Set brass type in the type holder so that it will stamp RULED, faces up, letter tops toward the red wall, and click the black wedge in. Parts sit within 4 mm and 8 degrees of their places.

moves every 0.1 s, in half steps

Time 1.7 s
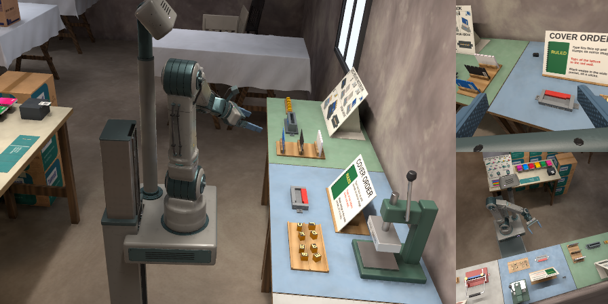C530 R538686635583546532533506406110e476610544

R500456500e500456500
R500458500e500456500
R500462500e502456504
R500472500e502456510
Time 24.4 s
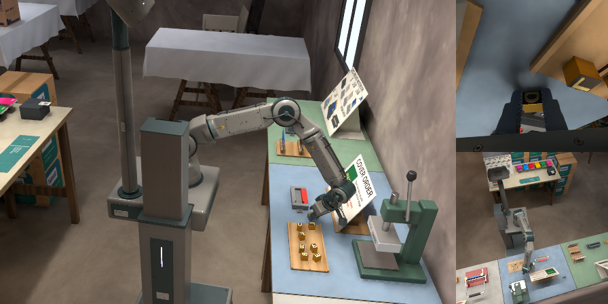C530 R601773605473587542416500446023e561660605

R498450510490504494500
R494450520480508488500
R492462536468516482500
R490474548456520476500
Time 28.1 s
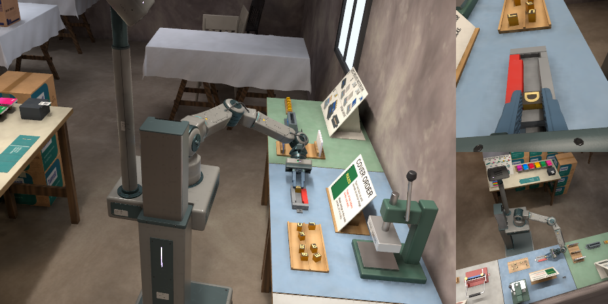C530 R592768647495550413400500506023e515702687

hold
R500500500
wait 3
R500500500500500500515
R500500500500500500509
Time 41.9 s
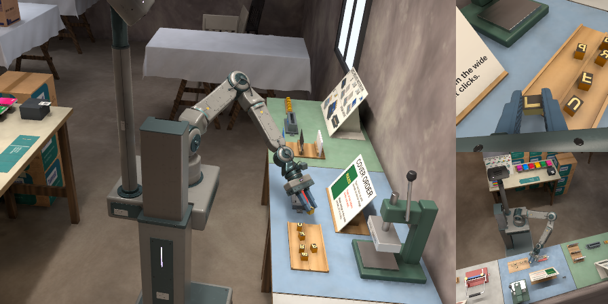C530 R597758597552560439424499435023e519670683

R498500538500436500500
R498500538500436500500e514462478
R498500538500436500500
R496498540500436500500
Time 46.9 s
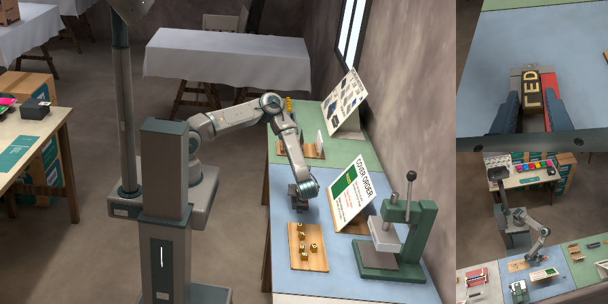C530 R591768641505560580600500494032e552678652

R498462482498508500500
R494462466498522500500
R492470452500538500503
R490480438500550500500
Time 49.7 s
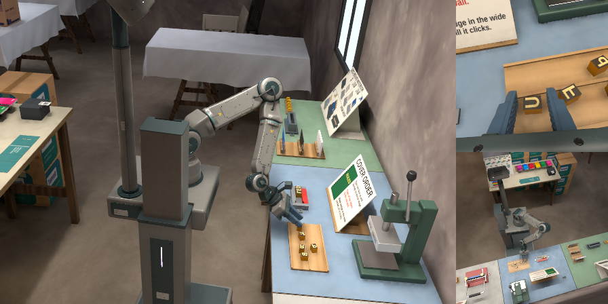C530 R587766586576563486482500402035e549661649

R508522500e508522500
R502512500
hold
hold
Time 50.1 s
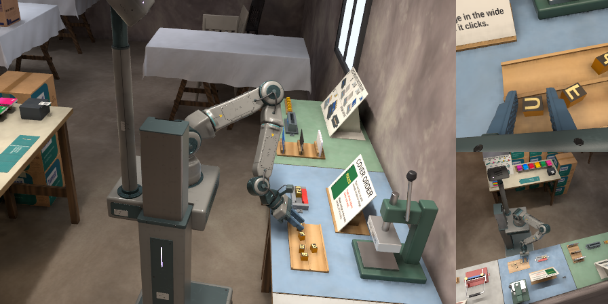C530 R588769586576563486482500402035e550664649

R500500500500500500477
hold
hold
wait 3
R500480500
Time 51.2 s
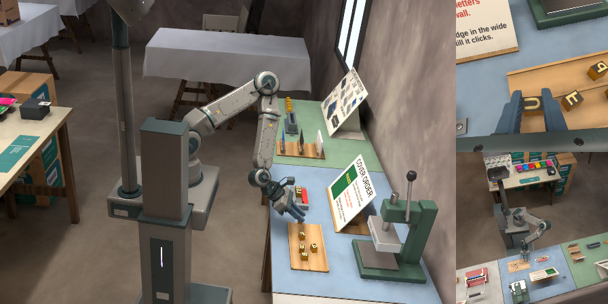C530 R588762587576563483478500403023e543654653

R504478556500556500500e401466593
R504492568500564500500e387502617
R502498572498566500500e375548631
R500502570500564500500
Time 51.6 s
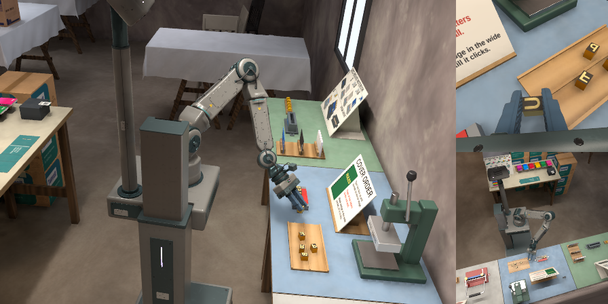C530 R589758599561563452439499421023e523652674

R502504572502562500500
R504502574502562498500e381678603
R506500578500562498500
R504500572498566500500
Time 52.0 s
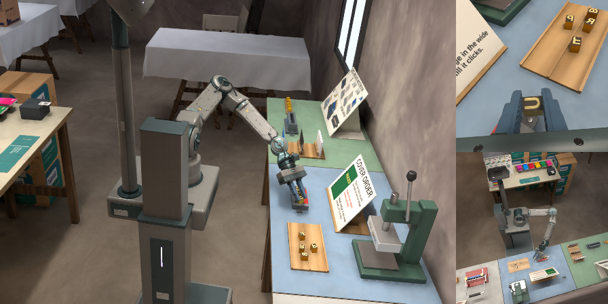C530 R590758614536563431411500454023e500683694

R502504568498566500500
R502510562498562500500
R502516556498556500500e556544478
R502524540500540502500e552534478
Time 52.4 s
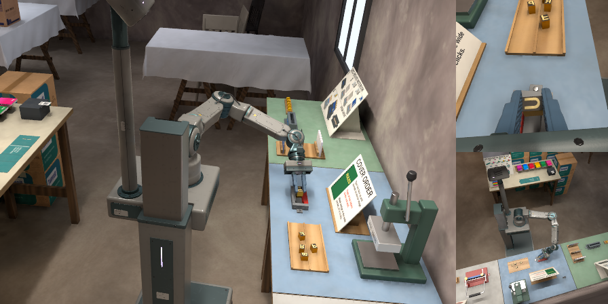C530 R590760627505562422400501495023e506697692

R502530522500524502500
R502524506
R500512500502504500500
R500502500
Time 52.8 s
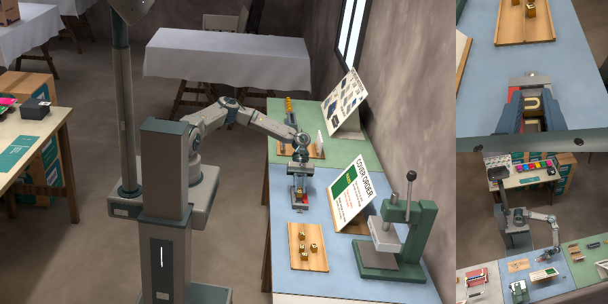C530 R591764630496562422400500506023e510701690

hold
hold
R502500500
R502504502
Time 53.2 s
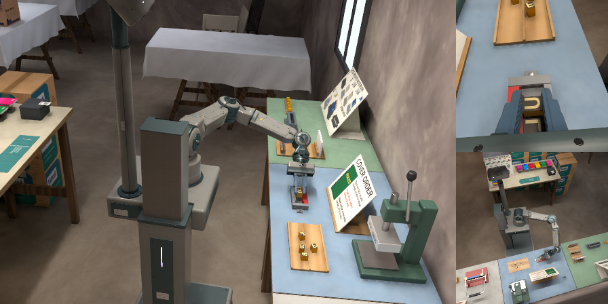C530 R591764630495562422400500506023e511700690

R502508502498498500500
R502512502
R500512502
R500510502
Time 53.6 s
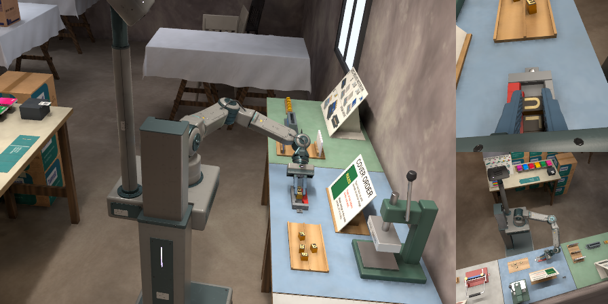C530 R591767631496562421400500505023e511702690

R500510502
R500510502
R500510502
hold
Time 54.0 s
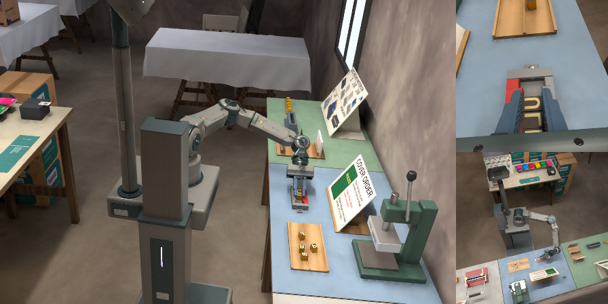C530 R591768631496562421400500505023e511703689

hold
R500500500
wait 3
R500500500500500500515
R500500500500500500509
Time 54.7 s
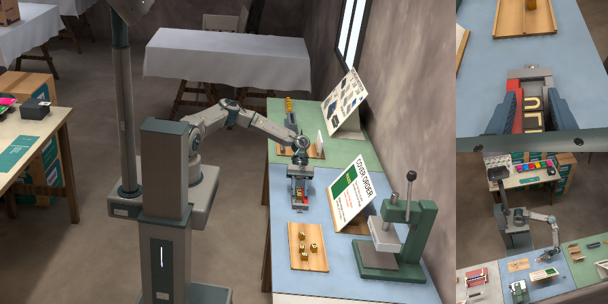C530 R591768631496562421400500505038e511703689

hold
hold
R500496500
R500484504
R500470504500498500500
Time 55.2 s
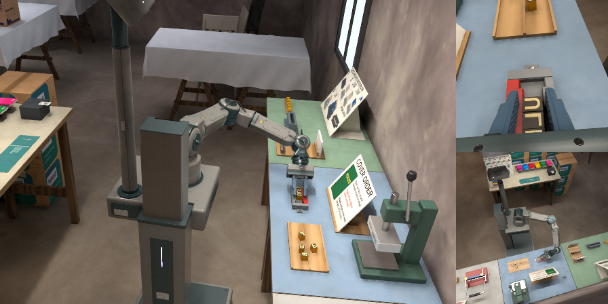C530 R591767631496562421400500505032e511702689

R498462488500488498500
R494464464500476498500
R488476432500462500500e448468522
R485490408500450500500e454466518
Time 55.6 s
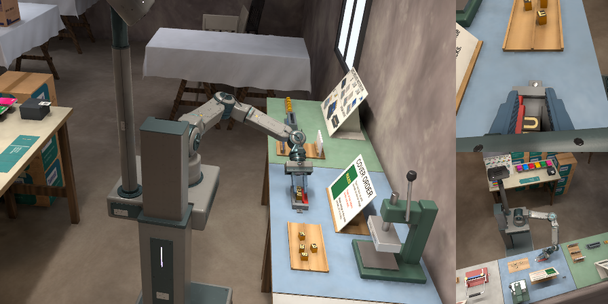C530 R590761625508562422401500490032e505696693

R485498394500444500500
R485498394500444498500
R485500400500448498500
R483500404498452500500
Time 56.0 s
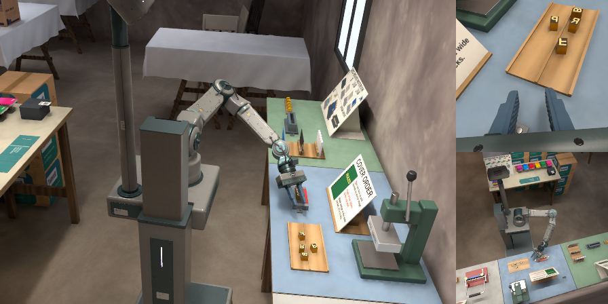C530 R587761604536562431411501454032e505680692

R483500404496452500500
R485498404498450498500
R489496404500448498500
R489498402500446498500e631456345
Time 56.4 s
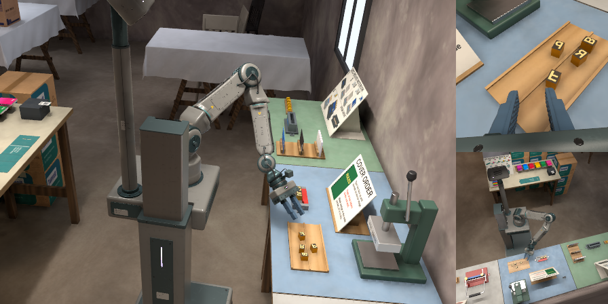C530 R584760585558561446432500427032e531654668

R487500402500444498500e621500349
R485502400500444498500e611530353
R485504404502448500500e597546359
R489506414502456500500e575554372
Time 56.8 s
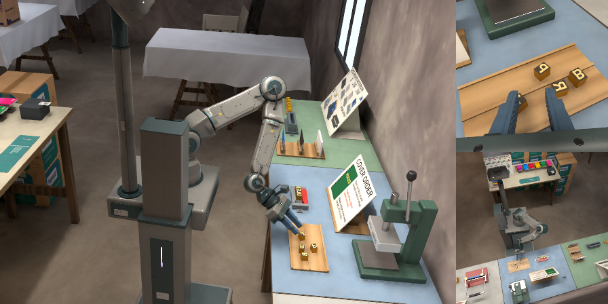C530 R581761566574561471463500407032e553658639

R496508434500466500500e551548400
R504514456500478500500
R506510478500488500500
R504506490
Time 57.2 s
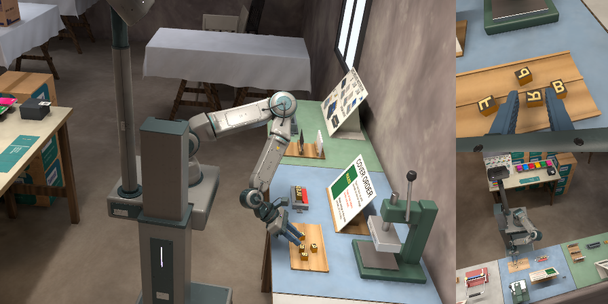C530 R581763557578561485480501402032e560665624

hold
hold
hold
R508506500500498500500
R516514500500496500500
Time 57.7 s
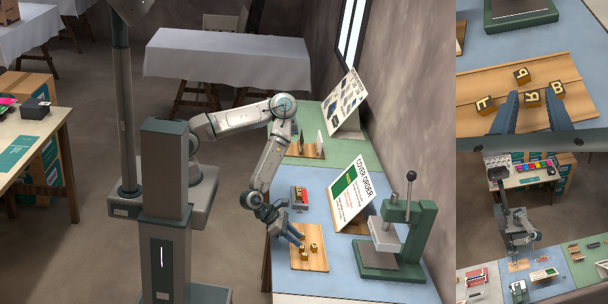C530 R581763556578561485481501402032e561666623

R522522498498496500500
R520526498498496500500
R514524498
R506520498
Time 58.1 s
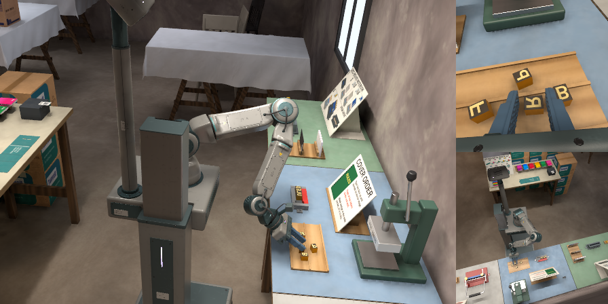C530 R585768556578561487483500401032e562671622

hold
hold
R500500500
R500500500500500500480
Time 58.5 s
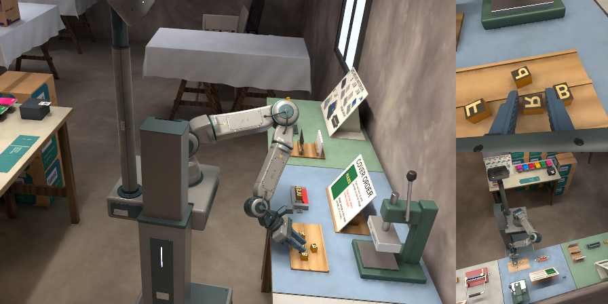C530 R585769556578561487483500401032e562672622

hold
hold
R500500500
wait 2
R500484500
R500466502
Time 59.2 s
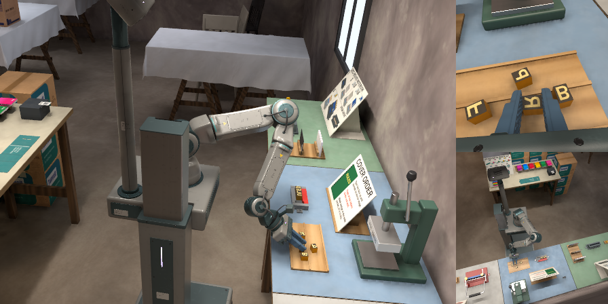C530 R585769556578561487483500401023e562671622

R500448510500494500500
R502446524500484500500
R504458548500468500500e488464508
R506476574500454500500
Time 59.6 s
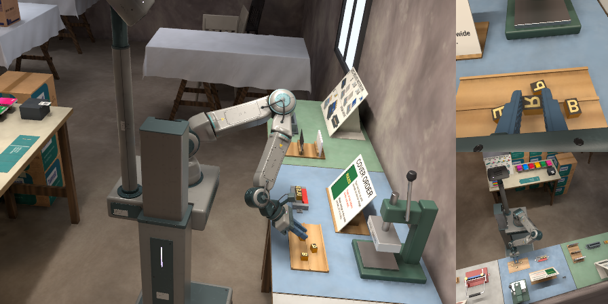C530 R586758562579561498498500400023e559663625

R509490588500444500500
R509498594500440500500
R509500594500438500500
R507500596502438500500
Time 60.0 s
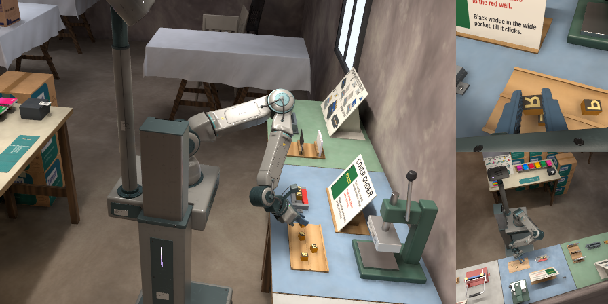C530 R587758581573562530538500408023e559664629

R507500596502438500500
R507500594500440500500
R507500594500440498500
R505500594502440498500
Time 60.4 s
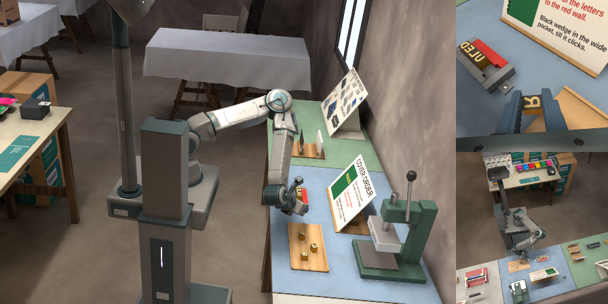C530 R589758600554561558573500431023e558667635

R505500594502440500500
R505500592500440500500
R505502594500438500500
R505504590500440500500e490506524
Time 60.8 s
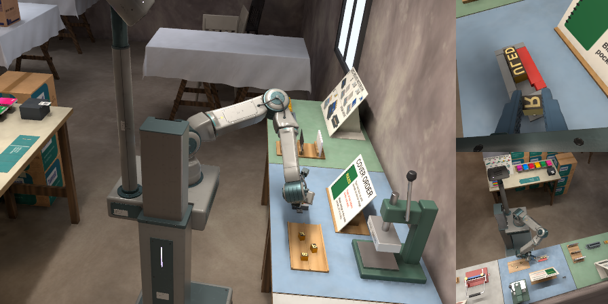C530 R590758619525561575595500468023e556670642

R504512580500448500500e494496510
R502518564500458500500
R502524542500474500500
R500526522500486500500
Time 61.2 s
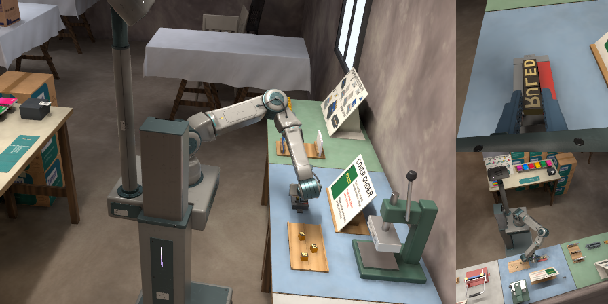C530 R590762630506561579600500492023e555671645

R500518506
R500508500
hold
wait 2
R500500502
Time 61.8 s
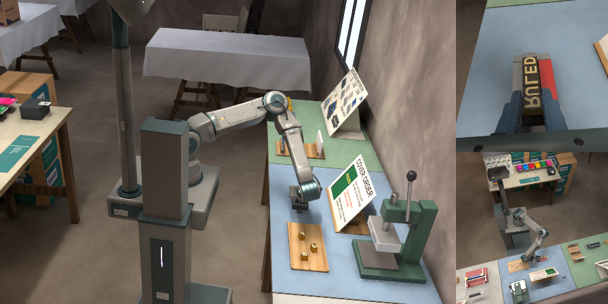C530 R591764631505561579600500494023e555673645

R498504504
R498508504
R500510502502500500500
R500510502
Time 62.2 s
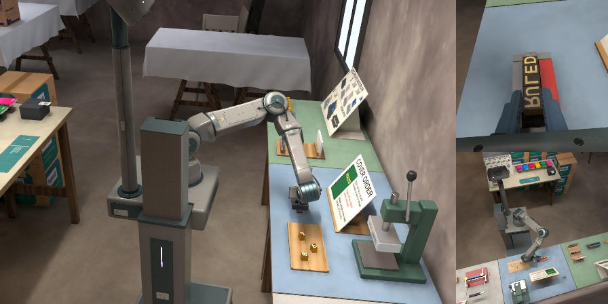C530 R591766631505560580600500494023e555674645

R500512502
R500512502
R500512502
R500508500
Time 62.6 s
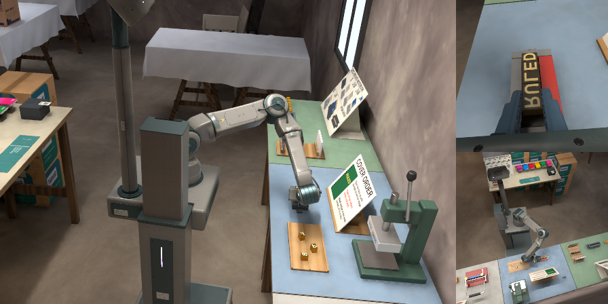C530 R590768632504560580600500494023e556676644

hold
hold
R500500500498500500515
R500500500498500500509
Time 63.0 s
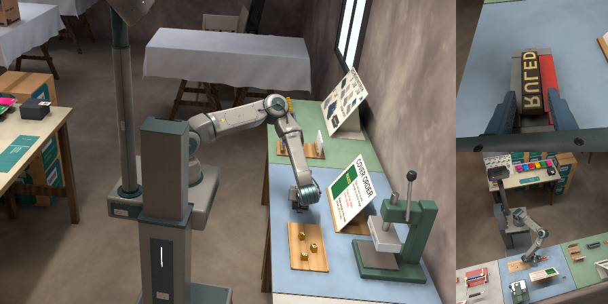C530 R590768632505560580600500494038e556676644

R500498500
R498482496
R500466494502502498500
R508458512502514498500
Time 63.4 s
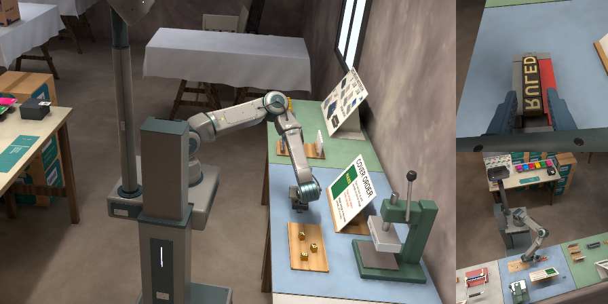C530 R590765631505560580600500494036e555674645

R518462536502530500518
R528474568502548500500
R537488586502560500500e442450568
R539496596502564498500
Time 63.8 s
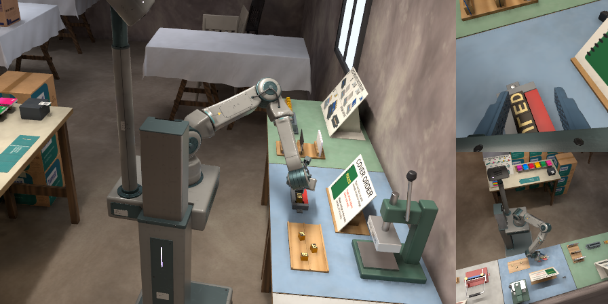C530 R597760645532559574592500460054e548663653

R541498598502566498500
R541500596502566498500
R543500596502568500500
R551500594500568498500
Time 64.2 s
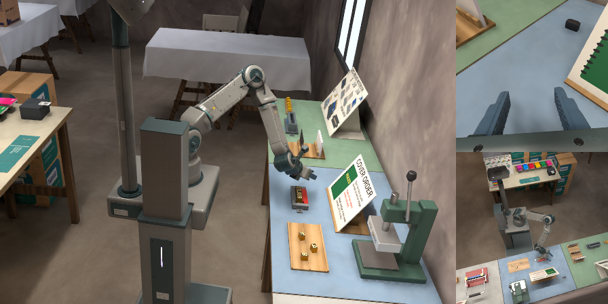C530 R606760664562558553565500424054e532656668

R561498592500566498500
R574500582500562498500
R588500569500558498500
R602500549500550498500
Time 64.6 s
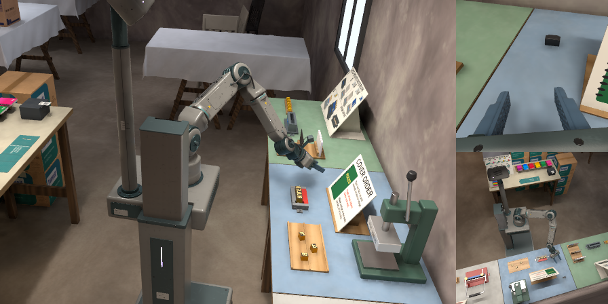C530 R621760679579557523528499404054e519658679

R612498533500538500500
R620498511500528500500
R624498497500520498500
R618504493500516498500
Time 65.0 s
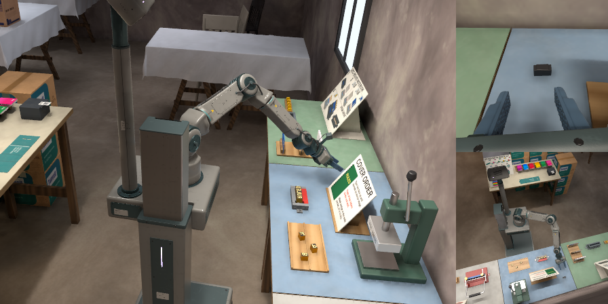C530 R645760681581557508510500401054e526669678

R608510493500512498500
R580520496498508500500
R550524496
R522518500
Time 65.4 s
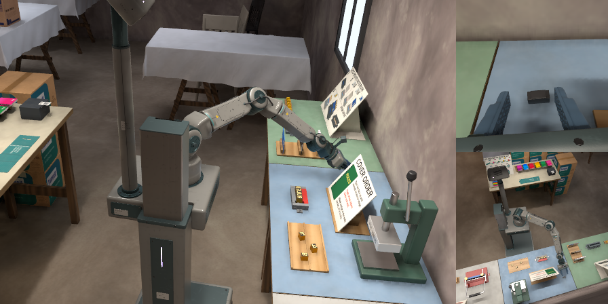C530 R658763681581558503505499400054e537681672

hold
hold
hold
R512508496500500498490
R522516492
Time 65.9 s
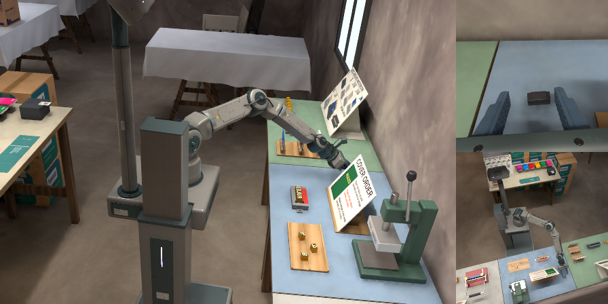C530 R660765681582557504505499400044e538683671

R528526488
R526528490502500500500
R518528494
R510524500
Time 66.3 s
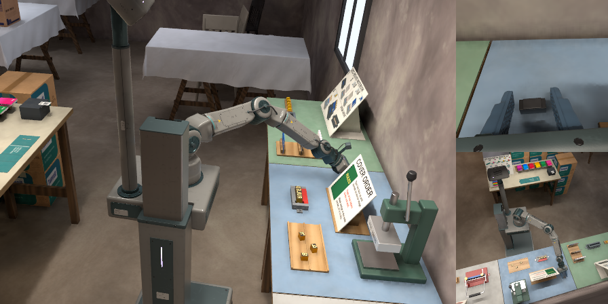C530 R665770679582557504505500400044e542690667

hold
R500504500
hold
R500500500500500500478
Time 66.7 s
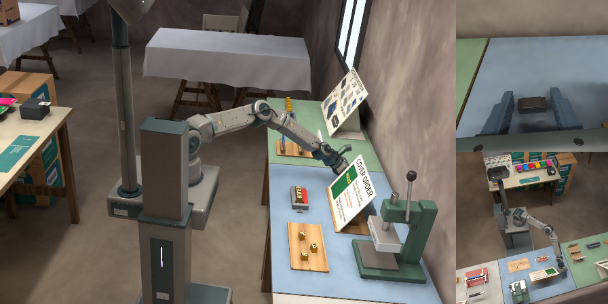C530 R665772679582557504505500400044e543692666

hold
hold
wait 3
R494484502
R486466504
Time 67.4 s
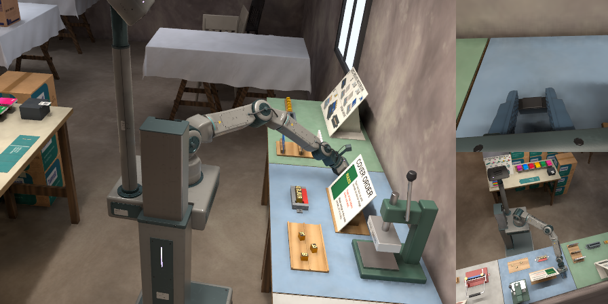C530 R665772679582557504505500400033e542691667

R474448508500502500500
R460444506500506500500
R436454504500514500500
R412472501500522500500
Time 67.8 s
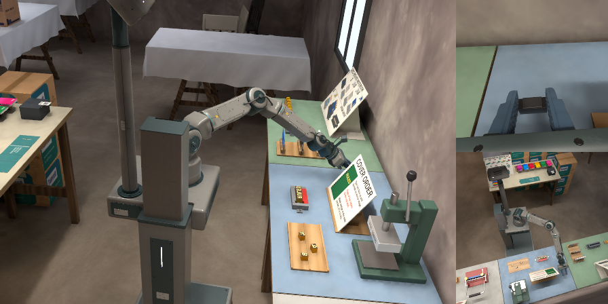C530 R657761680582557501501500400033e535680674

R394486499500528500500
R388492495500530500500
R386494489500532500500
R388496483500536500500e384522557
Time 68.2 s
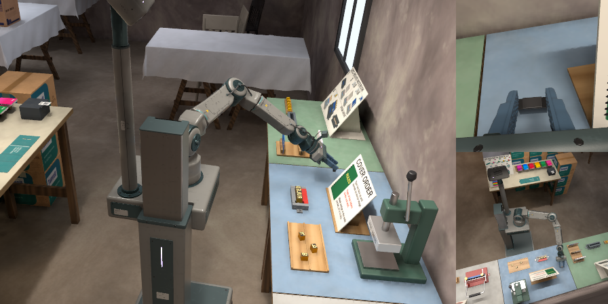C530 R635759679581557486482501402033e513678688

R390498469500544500500
R394500455498550502500
R406498435498558500500
R420498422498562500500
